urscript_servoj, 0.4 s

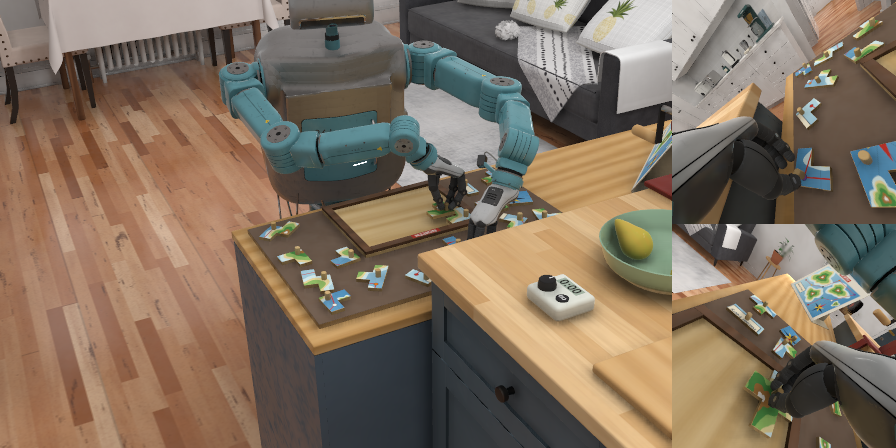R joints 93 -8 -73 65 87 -68 -29, 507 177 55, 0 0 -100, -11 99 0, 4, tips 16 36 125, 24 55 126, 6 56 126. L joints 103 25 -85 44 106 -59 -36, 735 186 58, 0 0 -100, -65 76 0, 18, tips 15 -30 125, 24 -63 125, 7 -63 125. Torso joints 152. Base. Camera 2191 -370 968, -87 15 -48, 20 98 -6
servoj([1.6198, -0.1334, -1.2738, 1.1405, 1.5177, -1.1837, -0.5028]) # right
rq_move(245) # right
set_thumb([0.016, 0.036, 0.125]) # right
set_index([0.024, 0.055, 0.126]) # right
set_middle([0.006, 0.056, 0.126]) # right
servoj([1.7956, 0.4315, -1.4757, 0.7712, 1.8473, -1.0298, -0.6322]) # left
rq_move(208) # left
set_thumb([0.015, -0.030, 0.125]) # left
set_index([0.024, -0.063, 0.125]) # left
set_middle([0.007, -0.063, 0.125]) # left
set_torso([0.152])
set_base([0.000, 0.000, 0.0000])

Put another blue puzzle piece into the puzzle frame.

servoj([1.6419, -0.1243, -1.3364, 1.1330, 1.5757, -1.1358, -0.5177]) # right
rq_move(255) # right
set_thumb([0.016, 0.041, 0.123]) # right
set_index([0.024, 0.052, 0.125]) # right
set_middle([0.006, 0.052, 0.124]) # right
servoj([1.7911, 0.4297, -1.4754, 0.7673, 1.8479, -1.0276, -0.6360]) # left
set_index([0.024, -0.064, 0.126]) # left
set_middle([0.007, -0.064, 0.125]) # left
set_torso([0.153])
